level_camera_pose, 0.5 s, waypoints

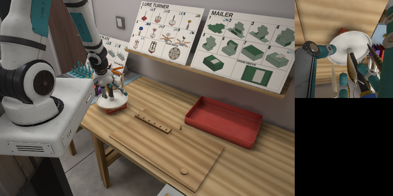R -221 556 901, -2 94 35, -7 -35 93, 56, tips 0 -37 148, 104 -34 137, 22 28 147, -22 28 147, -103 -33 137. Base. Camera 1561, 0 56 83, 100 1 0
R445639475498594535493465593056t500500500i500500500m500500500r500500500l500500500 B500500500

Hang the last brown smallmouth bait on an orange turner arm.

R445639474498594535493465593090t500484499i509497492m509515499r490515499l490497492
